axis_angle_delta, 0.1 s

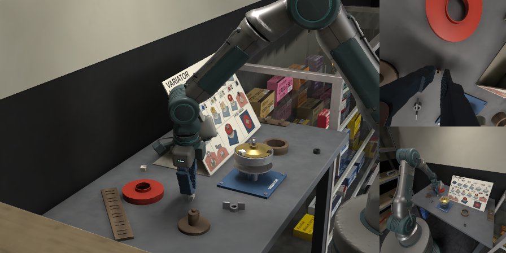R 490 241 41, 12 -17 -98, 51 -83 21, 17. Base. Camera -420 1112 719, 67 -64 -38, -70 -72 -1

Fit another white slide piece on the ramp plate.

position: 0.0 -0.2 -0.6
base: 0.0 0.0 0.0
